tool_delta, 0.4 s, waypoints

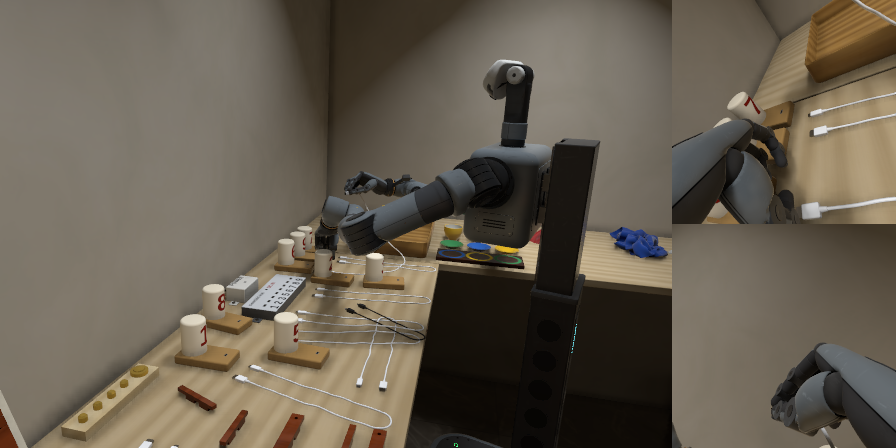R 62 346 1731, -72 36 -59, -68 -57 47, 0, tips 18 41 123, 24 51 124, 6 55 125, -13 42 57. L -10 556 1623, 0 100 1, 31 1 -95, 14, tips 17 -25 108, 26 -67 109, 6 -44 74, -13 -40 67. Base. Camera 607, 1 26 97, 100 -3 0

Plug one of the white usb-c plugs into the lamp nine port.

R500500500t503530484i499485492m500483491r500499500 L499500510499499500501t500500500i500500500m500500500r500500500 B500500500
